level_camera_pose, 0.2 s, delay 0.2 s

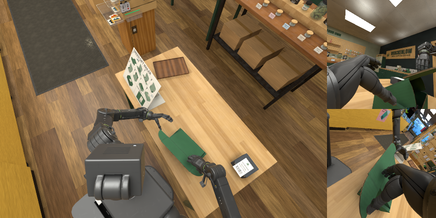R 197 1026 132, 6 100 -6, -67 8 74, 81, tips 13 -11 103, 18 89 104, 3 89 105, -11 90 102, -23 88 86. L 30 1064 405, 64 28 -71, -69 62 -37, 81, tips 13 11 103, 18 -89 104, 3 -89 105, -11 -90 102, -23 -85 87. Base. Camera 1219, 1 90 44, 100 -1 0
R549757283506600494433508574081t500500500i500500500m500500500r500500500l500500500 L508766351564528429431562463081t500500500i500500500m500500500r500500500l500500500 B500500500

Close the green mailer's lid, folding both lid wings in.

R545769279506600493433509574080t500499500i500499501 L500763353534572440417553517081l499497498
